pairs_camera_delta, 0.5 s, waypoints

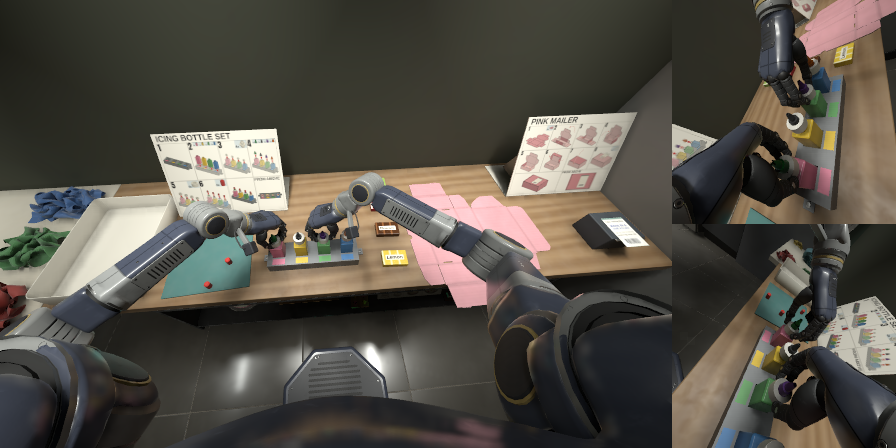R -39 41 697, 1 57 82, -100 -6 6, 27, tips 13 26 124, 24 68 125, 6 68 125, -10 40 62, -21 39 57. L -189 51 690, -1 58 82, -69 59 -43, 27, tips 17 -26 124, 23 -67 125, 6 -67 125, -10 -40 62, -21 -39 56. Base. Camera 709, 0 -57 -82

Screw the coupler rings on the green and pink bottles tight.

R: position x=-1 y=+0 z=-1 rotation rx=-0.3 ry=+10.8 rz=+16.4 grip=-15 thumb thumb_x=+7 thumb_y=+18 thumb_z=-5 index index_x=-2 index_y=-10 index_z=-2 middle middle_x=+0 middle_y=-9 middle_z=-3 ring ring_x=+0 ring_y=+1 ring_z=-6 little little_x=+0 little_y=+1 little_z=-4 | L: position x=-1 y=-2 z=+1 rotation rx=+0.0 ry=+11.5 rz=+15.6 grip=-15 thumb thumb_x=-4 thumb_y=-19 thumb_z=-6 index index_x=-1 index_y=+12 index_z=-3 middle middle_x=+0 middle_y=+9 middle_z=-3 ring ring_x=+0 ring_y=-1 ring_z=-4 little little_x=+0 little_y=-1 little_z=-4 | base forward=+0 left=+0 turn_left=+0.0
